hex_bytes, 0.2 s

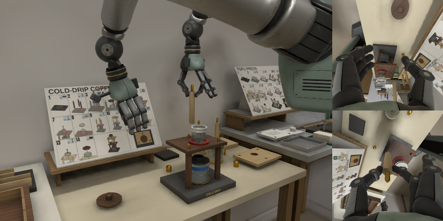R 99 124 960, 1 100 1, 88 0 -47, 17, tips 0 -19 145, 23 83 143, 0 17 146, -23 84 143. L -107 193 758, 22 97 14, -53 0 85, 66, tips 0 43 145, 23 -41 146, 0 -41 147, -23 -41 146. Base. Camera 466, 0 20 98, 100 1 0

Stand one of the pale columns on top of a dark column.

68D827873800800800FA58008008008008008008008008008008008008047F87FE800800800799800800800800800800800800800800800800800800800
